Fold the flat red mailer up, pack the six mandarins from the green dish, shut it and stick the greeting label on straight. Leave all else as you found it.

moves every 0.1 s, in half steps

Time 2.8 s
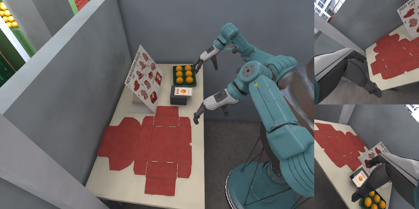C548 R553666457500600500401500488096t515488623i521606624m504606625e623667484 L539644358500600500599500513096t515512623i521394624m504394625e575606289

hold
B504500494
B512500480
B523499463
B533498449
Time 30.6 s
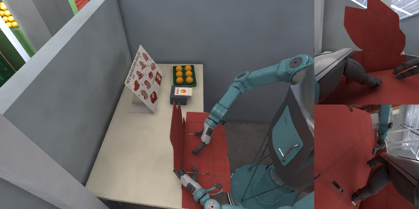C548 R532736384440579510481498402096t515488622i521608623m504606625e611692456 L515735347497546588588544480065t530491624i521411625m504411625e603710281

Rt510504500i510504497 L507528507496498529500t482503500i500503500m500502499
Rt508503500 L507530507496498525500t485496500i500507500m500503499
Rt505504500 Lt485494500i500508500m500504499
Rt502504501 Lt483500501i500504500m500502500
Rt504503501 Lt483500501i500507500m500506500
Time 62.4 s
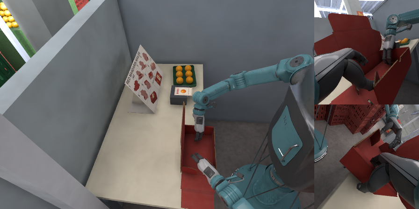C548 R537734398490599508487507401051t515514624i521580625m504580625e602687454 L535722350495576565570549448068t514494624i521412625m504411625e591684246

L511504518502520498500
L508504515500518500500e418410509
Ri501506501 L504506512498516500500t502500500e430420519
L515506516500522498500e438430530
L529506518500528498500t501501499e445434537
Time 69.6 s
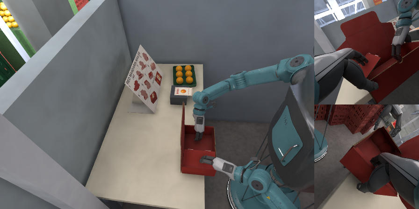C548 R537734398490599508487507401051t515514624i521580625m504580625e603687454 L544717345469585542584545471071t515496624i522411626m504410625e619706260

L490506516465526471500t500496501i500502500m500501500
L491496509459520470500i499499500
L493488507455516471500t500496501
L495486507455514471500i499499500m500502501
L491488506458524480500
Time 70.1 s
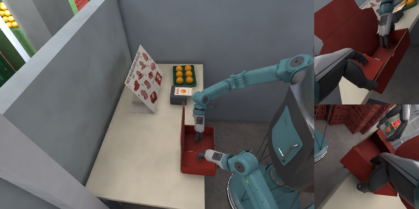C548 R537734398490599508487507401051t515514624i521581625m504580625e603687454 L543716346498599510584507446068t515494625i522412626m504410625e590699267

L486492500467540493500t500499500
L481498497475552506500t500502499
L479502495482560513500
L477504496486564514500m500499500
L477506496488564516500
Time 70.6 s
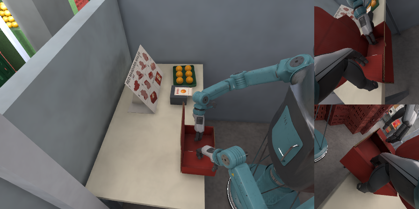C548 R537734398490599508487507401051t515514624i521581625m504580625e603687454 L539714344490599488549494413067t515494624i521412626m504412626e579690266

L475510496503562518500
L471516496523560515500
L467520495536558512500
L465520495540556512500i500499499e523506476
L471514498532538509500e513510494
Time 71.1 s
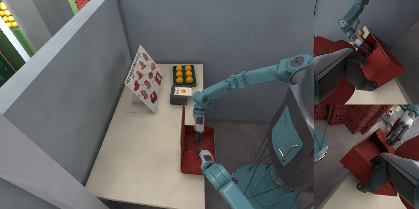C548 R537734398490599508487507401051t515514624i521581625m504580625e603687454 L531718344476595518495518402068t515495624i521411625m504412626e582687258

L484508503515516506500
hold
L498502500500500500500
Ri500505502 Li500500501
hold
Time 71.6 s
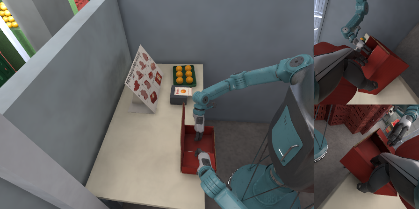C548 R537734398490599508487507401051t515514624i521580625m504580625e602687454 L529718345475593527487524404069t515495624i521410625m504412626e583688258

Ri500504501 Lt500498501i500503501
Rt500505500i500495500m500495500 L498506500500502498500t500494500i500505500m500505499
Ri500493499 L498510500503502495500t500495500
R501524508506500501500i500494499m500495500 L496512499505502493500i500504500m500505500
R504516510503502506500t500504500i500494500m500495500 L496512499503502493500t500496500i500505500m500505500
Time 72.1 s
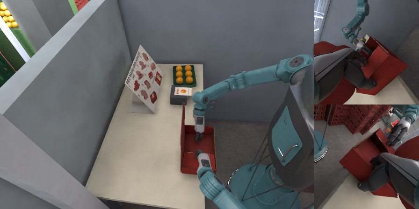C548 R537734397490599507487506401043t515518624i521578625m504575625e603688454 L529719344478593529487527405060t515490624i521414625m504416625e583689258

R502506512500502510500m500495500 L498512498503502493500t500496500i500505500m500505500
R502498510498502511500t500503500i500495500m500495500 L498512498503502495500t500496500i500505500m500505500
R501492504498500511500t500503500i500494500m500495500 L500516498499502494500t500496500i500505500m500505500
R500488500496500513500t500504500i500494500m500495500 L500520498493502493500t500501500i500505500
R500492502496500513500i500494500m500495500 L498526500485502492500t500494500m500502500
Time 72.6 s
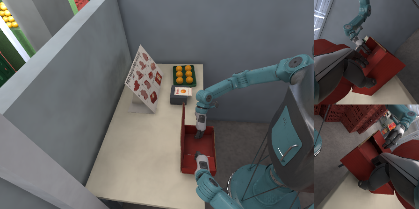C548 R537733398480598504486501401031t515523624i521571626m504567625e608689457 L529722344484594530486528405051t515486624i521419625m504421625e582689259

R501498506498500511500t500504500i500494500m500495500 L498532502479502493500
R503502506500500510500t500504500i500494500m500495500 L498532500475502496500
R503504508500500512500t500504500i500494500m500495500 L498530498477502496500t500495500i500504500m500504500
R503504508500500512500t500504500i500493500m500495500 L500528498479500495500t500495499i500505499
R501504506500500510500t500504500i500493500m500495500 L500530498479500497500m500504499
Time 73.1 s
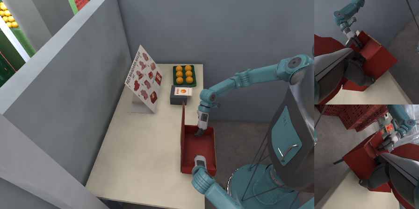C548 R538733400469595503486498401017t515528624i521561626m504559626e613690460 L529730344490599511486510401040t515479624i521423625m504424625e577688265

R501502506500500510500t500504500i500493500m500499500 L497522496486500498500t500496499i500505499m500504499
Rt500504500 L497512494t500496499i500504500m500504499
Rt500504500i500499499 L499504496498500500500t500496499i500504500
Rt500505500 Lt500495500i500504500m500504500
Rt500505500 Lt501495500i500505500m500504500
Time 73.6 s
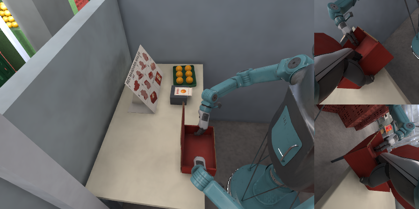C548 R538733401465594503486498401009t516534624i521558626m504559626e615690461 L529733343490599505486503401030t515473623i521428625m504428624e576687266

R500500500t500505500 L500500500t501495500i500506500m500504500
Rt500505500 Lt501493498i500507499m500505499
Rt500505498i500495498m500497498 Lt500491498i500507499m500506499
Rt502518493i499486495m501492497 Lt500490497i500508498
R502500500498500502500t503529485i499478490m501488494 L499500496500500498500t501489497i500508498m501506499
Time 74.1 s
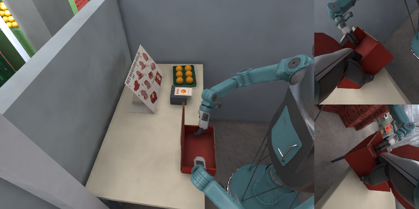C548 R538733401465594503486498401006t516538624i521558625m504559625e615690461 L529733343490599505486503401024t516471623i521431625m504431625e576687266

R505500503499500506500t504533483i499476489m501487494 L500502490497500496500t501487497i500509498m501506499
L500504486493500497500
L497506480493500497500t501486496i500511497m500508498
R499502506500502500500 L497506480507500495500i499512497m500509497
Rt504530484i500475488m500486493 L497504480527500492500t501487496i499514497m500510497
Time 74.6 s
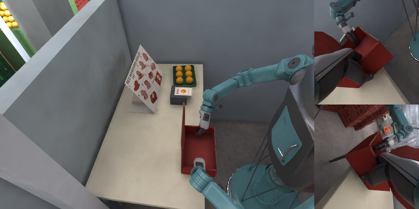C548 R538732400462593501486496401003t515540623i520558626m505559626e616690462 L529733341493600504485503401023t516468623i521430625m504430626e576687265

L497502482539500492500t501487495i499515496m500511496
L496500485541500493500i500516496m500511496
L496500488543500493500t501488496i500516495m501512496
L496500490543500493500i500515495
L496498490534500495500t502487496
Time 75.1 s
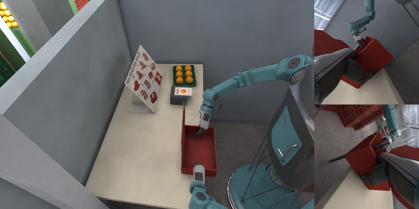C548 R538732400462593501486495401003t515540623i520558626m504559626e616690462 L529733340501591542486542410012t515465622i521437624m505437624e583693264

Lt502482494m500506498
L499500494494500501500t503479492
L500500498474500504500t503478491i499511497
L500502500464500504500i499512496m500507497
L500502502460500504500i499515495m500509496
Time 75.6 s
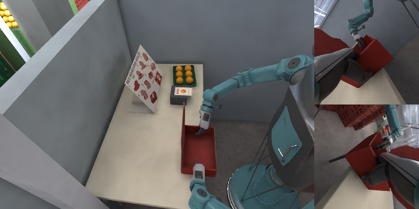C548 R538732400462593501486496401003t515540623i520558626m504559626e616690462 L529733339499594533487533407011t516462622i521436624m505436625e581690263

L501506504458500505500t503479491i499518494m500513495
L500508502457500507500t503478491i499518494
L500508500468500505500t503477489
L500506500486500502500t503478490i499516494m500510497
Lt503477489i499517493
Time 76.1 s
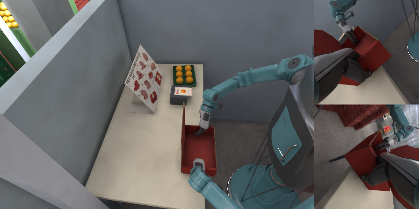C548 R538733401462593502486496401003t515540623i520558626m504558625e616690462 L529733340495600502486501401003t516459621i521441623m504440623e575686266

Li499518493
L499506496m501511496
R497502505 L499506496499500506500
R491504506 L501506494503500516500
R487502510 L501506494506500523500
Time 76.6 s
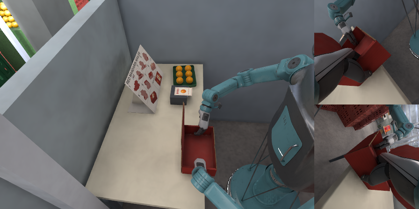C548 R537733401463593501486496401003t515540623i520558626m504558625e616690462 L529733340489599503485501401003t516459622i521441624m504441624e576686264

R488502514 L501506494506498525500
R481502523 L501504494504498526500
R471502535 L501504492504500526500
R466502544 L497506492503500522500m501513493
R463502548 L489506494501498516500t503478488m500512494
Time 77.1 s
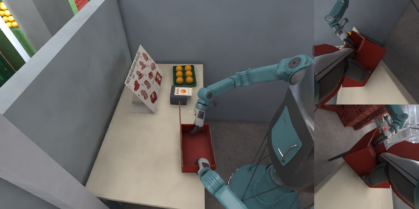C548 R531733405463593500487494401003t515542623i521559626m504561626e613689461 L528732342466594510485505401003t517455620i521436625m505437626e583689259

R464504552 L478506499498498511500
R462504557 L467506509t502482490
R463504559 L457506521
R463502559 L448506529
R464502554 L445504533
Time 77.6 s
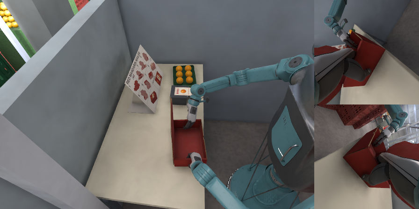C548 R523733413463593500487495401003t515542623i521560626m504562626e608687460 L520733350464593510485505401002t516452619i520434626m503435627e577690268

R467502550 L445504535
R476502540504504499500 L449504534
R480502529 L455504534t503482490
R483502523t504529484i499475488m501485494 L464504526498500502500t503480489i499522491
R487502518 L473504521i499520492m502513494
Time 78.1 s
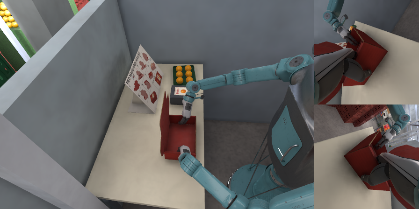C548 R516733422463593502485496401003t515541623i520558626m505559626e604685458 L507733360464593509484504401003t515456620i519438625m503437626e570687283

R492502511t504531483i499476489m500488494 L482504515
R497502507 Lt505478487
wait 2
Rt502522490i499484494m501492497 Lt503485493i501512496m500508497
Rt500505498i500496499m500498499 Lt501496499i500503499m500502499
Rt500499500i500501500m500501500 Lt500501500i500499500m500499500
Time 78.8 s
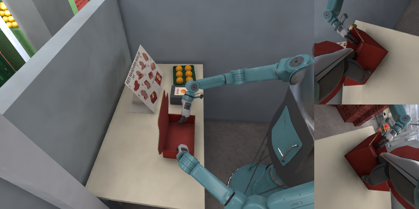C548 R515733423463593502485496401005t515539623i521559626m504560626e603684458 L506733361463593509484504401005t515457621i520437625m505437626e568686285

R498502500t500499500i500501500m500501500 Lt500501500i499498500m500498500
Rt500499500i500502500m500502500 Lt500502500i499498500m500498500
Rt500498500m500502500 Lt500502500i499498500m500498500
Rt500492500i500506499m500506499 Lt500511501i500493500m500494499
Rt500486500i500512498m500511499 Lt500514503i501491500
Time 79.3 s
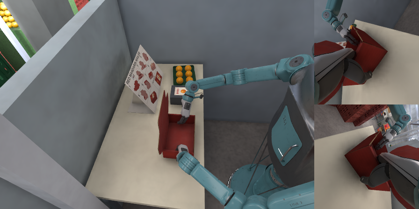C548 R515733423463593502485497401016t515534624i521564626m504565625e603684458 L506733361463593509485503401018t515464621i519431625m505432626e568686285

Rt500482501i500517499m500514500 Lt500513503i502494500m500497499
Rt500481501i500517500m500516500 Lt500508502i502499500
Rt500481501i500516501m500517500 Lt500504501i501503500
Rt500484500i500511500m500513500 Lt500503500
Lt500502500
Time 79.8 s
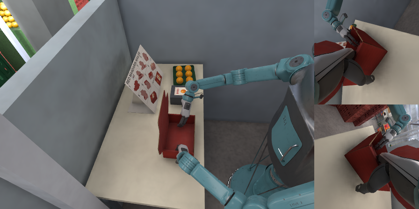C548 R515733423463593502485497401067t515507625i521588625m504588626e603684458 L506733361463593509485503401030t515475624i521430625m505430625e568686285

hold
hold
hold
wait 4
R500492500500500498500 L500492500499500496500
R498468500498500488500 L498466500498500486500
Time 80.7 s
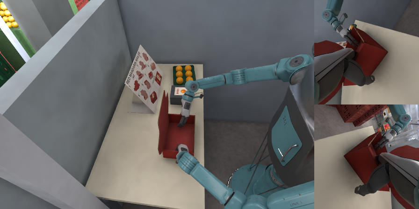C548 R515732423464593502485497401071t515504624i521589625m504590626e603684458 L506732361466594508485503401031t515476624i521430625m505430625e568686286

R496442501497500478500 L496442501497500478500
R496426501496500474500 L494426501496502476500
R496420501496500474500 L494420501496502474500
R496416501496500474500 L496416501496500472500
R498424500496504476500 L496422488500494472500
